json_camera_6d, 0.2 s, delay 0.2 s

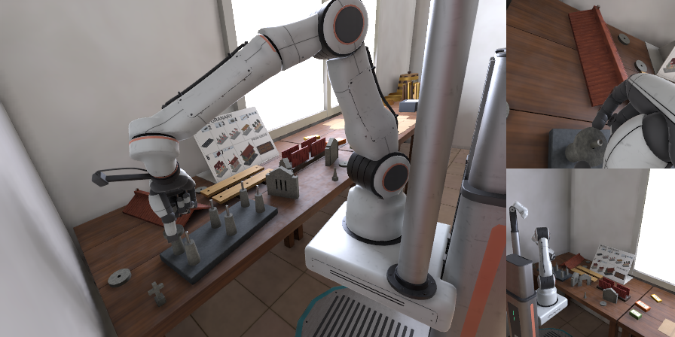R -209 173 640, 15 96 24, -30 -19 93, 30, tips 23 31 161, 24 101 156, 9 64 89, -15 61 79, -31 60 72. Base. Camera 1255, -13 -92 -38
{"arm": {"position": [-0.209, 0.173, 0.640], "rotation": [-0.943, 0.209, -0.260, -0.300, -0.191, 0.935], "gripper": 0.030, "thumb": [0.023, 0.031, 0.161], "index": [0.024, 0.101, 0.156], "middle": [0.009, 0.064, 0.089], "ring": [-0.015, 0.061, 0.079], "little": [-0.031, 0.060, 0.072]}, "base": [0.000, 0.000, 0.000]}

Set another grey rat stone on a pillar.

{"arm": {"position": [-0.216, 0.126, 0.643], "rotation": [-0.950, 0.202, -0.236, -0.277, -0.201, 0.940], "gripper": 0.031, "thumb": [0.022, 0.031, 0.160], "index": [0.023, 0.103, 0.160], "middle": [0.009, 0.063, 0.096], "ring": [-0.014, 0.060, 0.083], "little": [-0.031, 0.058, 0.076]}, "base": [0.000, 0.000, 0.000]}
